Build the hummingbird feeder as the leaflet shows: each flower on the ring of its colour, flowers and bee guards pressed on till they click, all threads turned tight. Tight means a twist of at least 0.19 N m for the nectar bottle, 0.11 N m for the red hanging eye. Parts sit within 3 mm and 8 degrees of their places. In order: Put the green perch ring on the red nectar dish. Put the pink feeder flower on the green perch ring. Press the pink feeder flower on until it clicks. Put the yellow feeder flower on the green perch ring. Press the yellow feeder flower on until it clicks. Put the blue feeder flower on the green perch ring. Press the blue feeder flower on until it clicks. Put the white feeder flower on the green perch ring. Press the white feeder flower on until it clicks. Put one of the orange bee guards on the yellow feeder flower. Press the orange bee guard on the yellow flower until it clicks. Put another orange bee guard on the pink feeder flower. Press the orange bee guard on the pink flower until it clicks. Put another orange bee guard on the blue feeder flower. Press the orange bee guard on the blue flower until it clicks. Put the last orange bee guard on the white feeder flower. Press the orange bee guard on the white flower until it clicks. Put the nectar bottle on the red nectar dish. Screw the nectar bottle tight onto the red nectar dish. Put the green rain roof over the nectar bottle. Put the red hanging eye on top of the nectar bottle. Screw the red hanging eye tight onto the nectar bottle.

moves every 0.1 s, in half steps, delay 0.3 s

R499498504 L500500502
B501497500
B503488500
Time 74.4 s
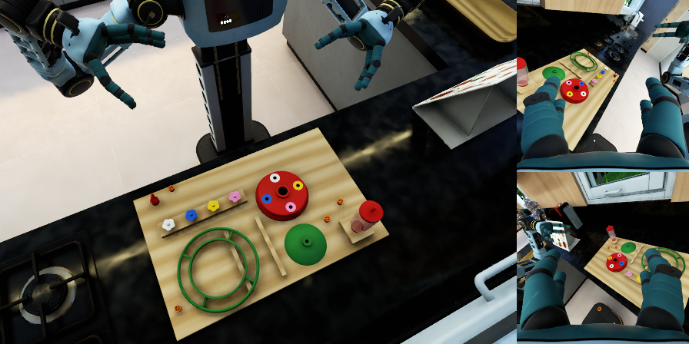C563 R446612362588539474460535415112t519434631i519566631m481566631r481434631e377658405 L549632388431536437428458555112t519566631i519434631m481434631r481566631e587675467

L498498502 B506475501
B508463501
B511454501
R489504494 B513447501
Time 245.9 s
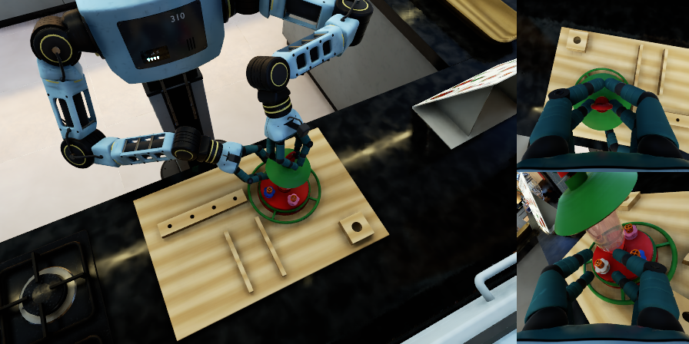C563 R505695354590544492471545416025t519479631i519521631m481521631r481479631e382689368 L522666344530585457417500444000t518509628i519495627m481481631r481516631e556631423

Lt500519503i500477504m500490500r500513500
Lt500516502i500480503m500489501r500514501
Li500487501m500490500r500510500
Lm500496500
Lt500501500r500501500
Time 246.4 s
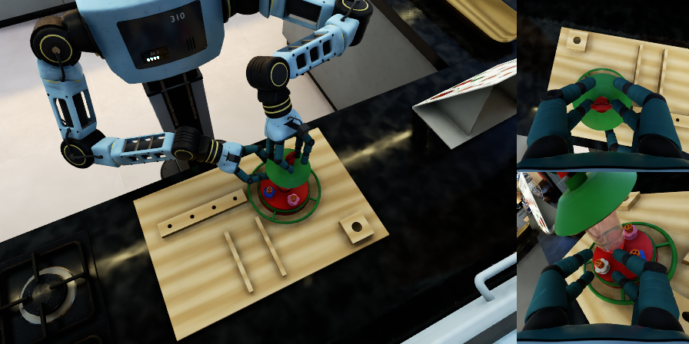C563 R505695354590544492471545416025t519479631i519521631m481521631r481479631e382689368 L522666344530585457417500444023t518521631i519483630m481478631r481521631e556631423

R500500502 L497494504
R508512499 L495476505502500500500
R518526498 L495456507506500503500
R519532496 L495456505515500510500
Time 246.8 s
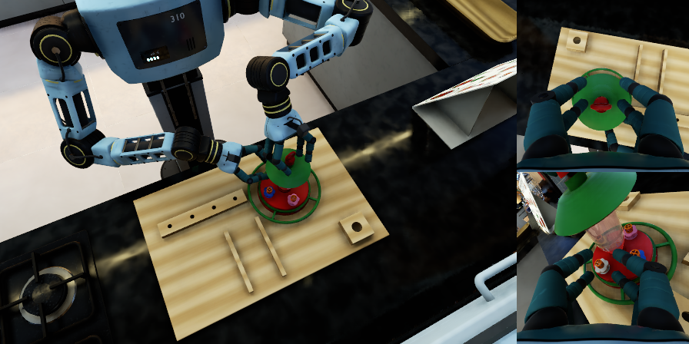C563 R505695354590544492471545416025t519479631i519521631m481521631r481479631e382689368 L522666343530585457417500444044t518530631i519470631m481470631r481530631e556631423

R514530498 L497468506526500518500
R506524499 L497482504533500523500
R502520500 L496488503537500525500
R498514502 L495490505539500527500
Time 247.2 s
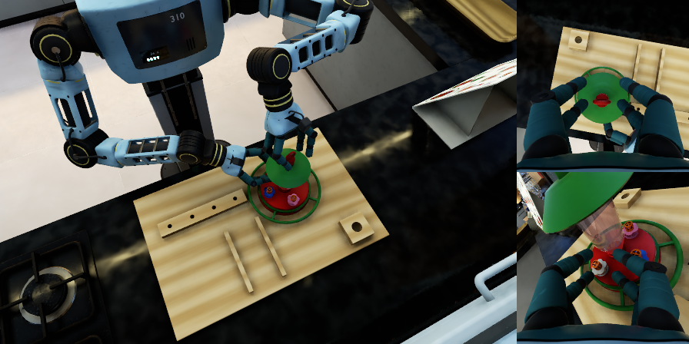C563 R508699354590544492471545415025t519479631i519521631m481521631r481479631e384690368 L521661344527588461417500444044t518530631i519470631m481470631r481530631e556629422

L495490505539500527500e484482472
Rm500502501 L495492505539500527500e483472474
Rm500504501 L497492506535500525500e483468476
L497494506524500517500e488472484
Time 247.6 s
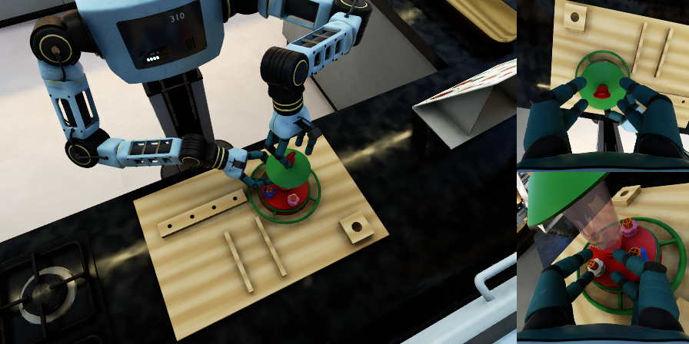C563 R508702353590543492471545415025t519479631i519521631m481519630r481479631e384690369 L521659345516596478417500444044t518530631i519470631m481470631r481530631e554628418

Rm500505502 L497494504513500510500
Rm500506502
Rm500507502
Rm500507502
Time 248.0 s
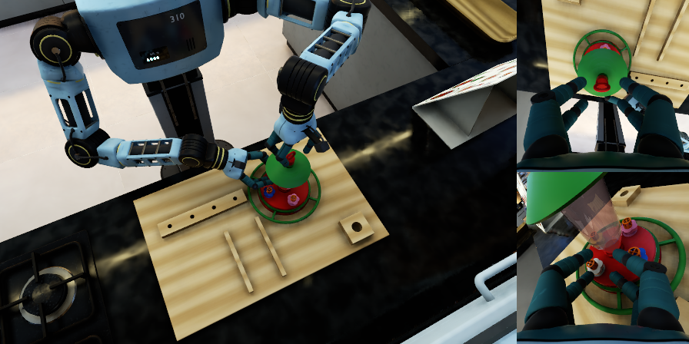C563 R508702353590543492471544415025t519479631i519521631m481518630r481479631e384690369 L520658346501600498417500444044t518530631i519470631m481470631r481530631e551623414

Rm500508502 L500500502
hold
Rm500509502
hold
Rm500510502
hold
Rm500510502
Rm500511502
L500500502
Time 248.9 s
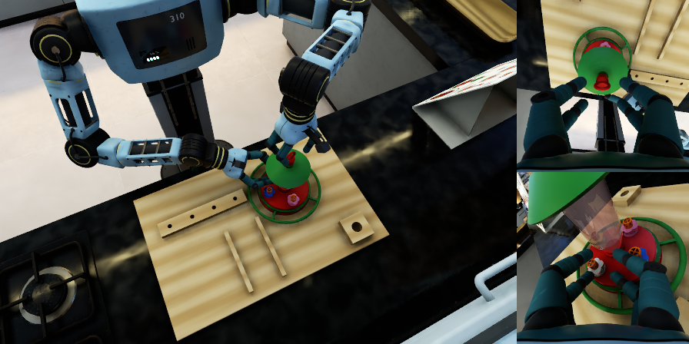C563 R508702354590543492471544415025t519479631i519521631m481519630r481479631e384690369 L520658347500600500417500444044t518530631i519470631m481470631r481530631e551622414

hold
Rm500512503
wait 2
Rm500513503 Lt500495500i500505500m500505500r500495500
Rm500513502
Lt500495500m500505500r500495500
Lt500495500i500505500m500505500r500495500
Rm500514502 Lt500495500i500505500m500505500r500495500
Lt500495500m500505500r500495500
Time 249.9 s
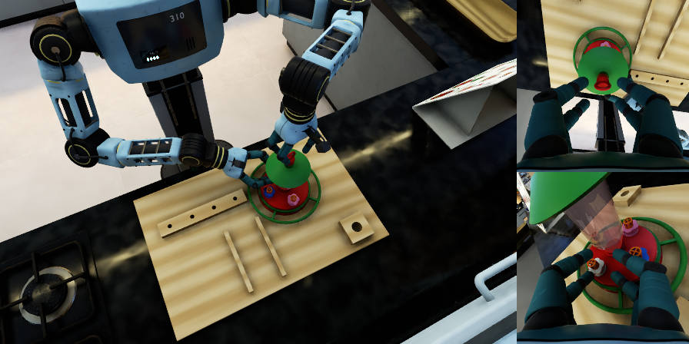C563 R508702354590543492471544415025t519479631i519521631m481520631r481479631e384690369 L520658347500600500417500444036t518526631i519474631m481473631r481526631e551622414

Lt500495500i500505500m500505500r500495500
Lt500495500i500505500m500505500r500495500
Rm500515503 Lt500495500m500505500r500495500
Lt500495500i500505500m500505500r500495500
